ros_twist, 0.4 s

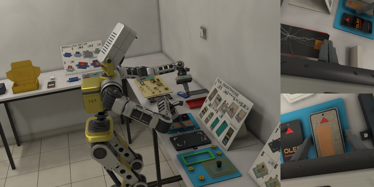R 463 -20 808, 55 3 -84, 4 -100 -1, 86. L 570 262 892, 8 -71 -70, -99 -11 0, 0. Base. Camera 120 -1704 1835, 5 91 -42, 99 -10 -10

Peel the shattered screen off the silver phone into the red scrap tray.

right_twist: {linear: {x: -0.019, y: 0.000, z: 0.002}, angular: {x: 0.01, y: -0.21, z: 0.00}}
right_gripper: {position: 0.086}
left_twist: {linear: {x: 0.059, y: 0.005, z: -0.054}, angular: {x: 0.00, y: 0.00, z: 0.00}}
left_gripper: {position: 0.000}
cmd_vel: {linear: {x: 0.000, y: 0.000}, angular: {z: 0.000}}
